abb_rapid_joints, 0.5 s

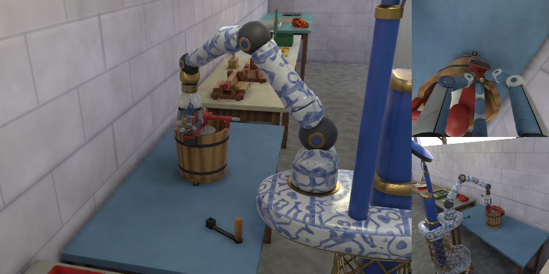R joints 4 31 -28 91 20 62 -27, 518 -192 241, 3 4 -100, 98 -19 2, 11, tips 0 -12 145, 15 8 146, -10 5 145. Torso joints 523. Base. Camera 100 1145 814, 24 -89 -40, -97 -25 -2
MoveAbsJ [3.8,31.5,-28.4,90.8,19.5,61.8,-26.8], vmax, fine, tool0;
g_MoveTo 11.4;
Set_thumb [0.0,-12.3,145.1];
Set_index [15.4,8.2,145.8];
Set_middle [-10.2,4.8,145.3];
Set_torso [523.4];
Set_base [0.0,0.0,0.0];

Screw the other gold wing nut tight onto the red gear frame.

MoveAbsJ [3.7,31.4,-28.3,90.8,19.5,61.8,-26.8], vmax, fine, tool0;
g_MoveTo 45.7;
Set_thumb [0.0,-34.3,146.7];
Set_index [30.1,16.4,146.8];
Set_middle [-26.9,15.1,146.5];
Set_base [0.0,0.2,0.0];
